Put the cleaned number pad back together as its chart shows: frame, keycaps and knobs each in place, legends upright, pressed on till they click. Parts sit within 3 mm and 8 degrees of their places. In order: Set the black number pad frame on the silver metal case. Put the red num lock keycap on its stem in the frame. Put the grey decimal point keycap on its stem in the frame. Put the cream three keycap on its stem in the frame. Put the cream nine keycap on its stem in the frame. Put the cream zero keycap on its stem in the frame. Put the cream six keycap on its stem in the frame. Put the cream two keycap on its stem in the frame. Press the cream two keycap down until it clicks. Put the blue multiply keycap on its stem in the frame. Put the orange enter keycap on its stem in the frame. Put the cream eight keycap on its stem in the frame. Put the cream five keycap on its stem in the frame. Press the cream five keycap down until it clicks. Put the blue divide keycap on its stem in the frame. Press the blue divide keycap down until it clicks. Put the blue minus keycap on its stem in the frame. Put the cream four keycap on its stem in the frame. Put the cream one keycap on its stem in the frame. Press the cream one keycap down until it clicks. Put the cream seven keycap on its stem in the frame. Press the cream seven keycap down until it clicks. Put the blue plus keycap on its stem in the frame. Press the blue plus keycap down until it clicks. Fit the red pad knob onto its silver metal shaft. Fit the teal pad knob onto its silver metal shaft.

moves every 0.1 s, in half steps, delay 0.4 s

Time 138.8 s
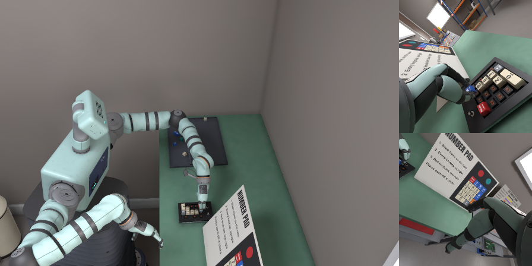C539 R460779434500600500598500480081t513490603i518589604m503590605e381744390 L508822507500600494490506599005t513473605i513449605m505463553e477769599

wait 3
L497506501500498500500t503482494i503516494m500499501
L497514501t504471487i505527487
L497514501t505465481i506533480m500499500
L497510501501500498500
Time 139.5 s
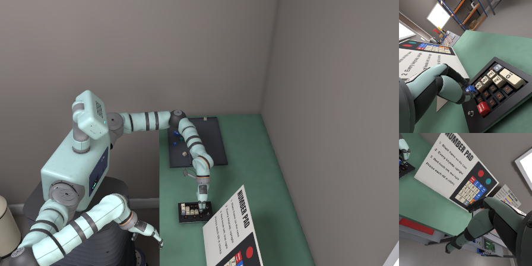C539 R460779434500600500598500480081t513490603i518589604m503590605e381744390 L508822507501600494490506599005t513473605i513449605m505463553e476770599

L497510501i507533480m500500499
L497512501
L497516501
L499520502
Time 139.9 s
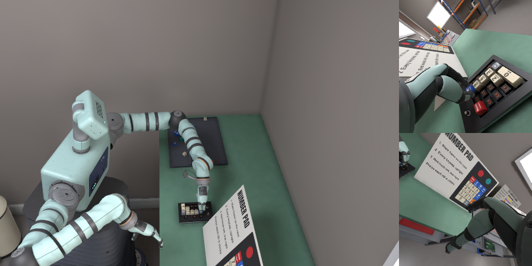C539 R460779434500600500598500480081t513490603i518589604m503590605e381744390 L508825507500600494489506599003t513472604i514450605m505462554e476771599

L499518502
hold
hold
L499512502t502481493i503519492
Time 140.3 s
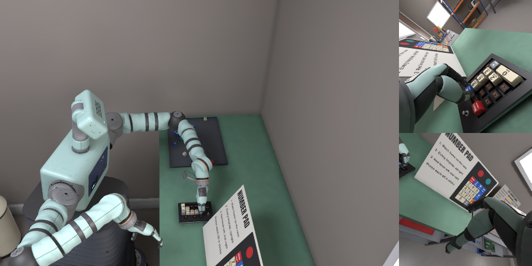C539 R460779435500600500598500480081t513490603i518589604m503590605e381744390 L508826507502600494490506599003t513472604i513450605m505462553e476772598

L499506502t499500500i500501500
L499500502t500501500i499499500
L497494501t500501500i499499500
L497482501t500502500i500498500
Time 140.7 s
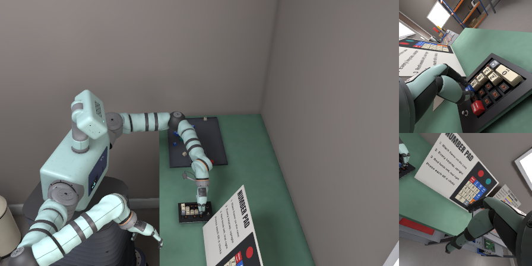C539 R460779435500600500598500480081t513490603i518589604m503590605e381744390 L508826507502600494490506599003t513472604i513450605m505462553e476772598

L496472505500502500500t500502500i500498500
L488470519500512500500t500508500i500492500m500500502
L478476537500526500500t500513500i499487500m500502504
L468486563500546500500t500517500i500483500m500501506
